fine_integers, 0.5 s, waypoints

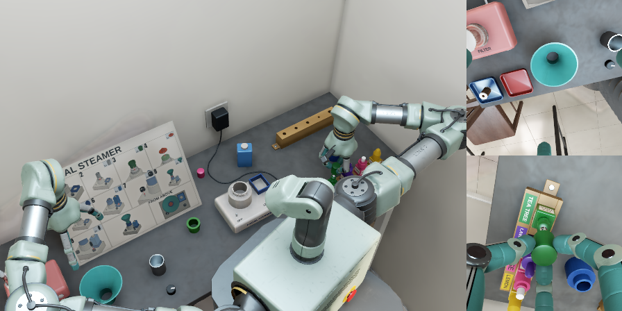R 233 -450 135, 0 0 -100, 90 -44 0, 21, tips 0 -18 146, 16 9 146, -16 9 146. L 515 286 284, 0 0 -100, 0 -100 0, 142, tips 0 82 147, 71 -41 147, -71 -41 147. Base. Camera -239 459 1378, 45 -45 -77, -72 -70 -2
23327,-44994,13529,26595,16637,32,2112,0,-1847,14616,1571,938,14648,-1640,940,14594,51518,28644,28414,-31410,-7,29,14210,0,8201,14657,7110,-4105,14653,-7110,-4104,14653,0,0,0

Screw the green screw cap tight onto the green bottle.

23207,-44755,12734,26426,16932,62,595,0,-1226,14321,769,526,14249,-1018,525,14288,51474,28592,28441,-31416,-2,2,14210,0,8201,14656,7110,-4105,14652,-7110,-4105,14652,4,33,7
